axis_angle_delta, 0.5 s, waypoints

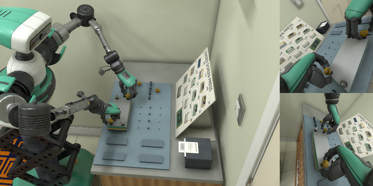R 419 -36 78, -1 -1 -100, 64 77 -2, 30, tips 15 24 124, 24 69 125, 7 70 125, -10 41 66, -22 40 59. L 479 154 79, -1 0 -100, -86 50 1, 30, tips 15 -24 125, 24 -69 126, 6 -69 126, -10 -40 66, -22 -39 59. Base. Camera 680 -966 1080, -9 75 -66, 99 10 -2

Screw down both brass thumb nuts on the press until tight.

right position: 0.2 0.0 0.0; rotation: 0.02 -0.01 1.00 30.2; gripper: 3.0; thumb: 0.0 0.0 0.0; index: 0.0 0.0 0.0; middle: 0.0 0.0 0.0; ring: 0.0 0.0 0.0; little: 0.0 0.0 0.0
left position: 0.0 -0.1 0.0; rotation: 0.01 0.00 1.00 30.8; gripper: 3.0; thumb: 0.0 0.0 0.0; index: 0.0 0.1 0.0; middle: 0.0 0.1 0.0; ring: 0.0 0.0 0.0; little: 0.0 0.0 0.0
